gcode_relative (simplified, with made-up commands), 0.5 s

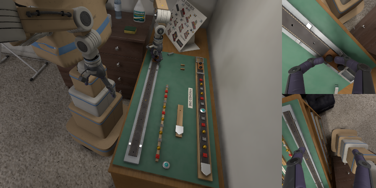R 308 -236 214, 0 1 -100, -100 1 0, 126, tips 0 -74 146, 0 74 147. L 371 297 42, 0 0 -100, -87 50 0, 24, tips 0 21 130, 0 -20 131. Base. Camera 673 -599 757, -26 59 -76, 89 45 4

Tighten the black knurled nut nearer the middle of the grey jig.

T2 G91 G1 X0.3 Y0.2 Z-1.2 A0.1 B0.0 C38.5 S24.2
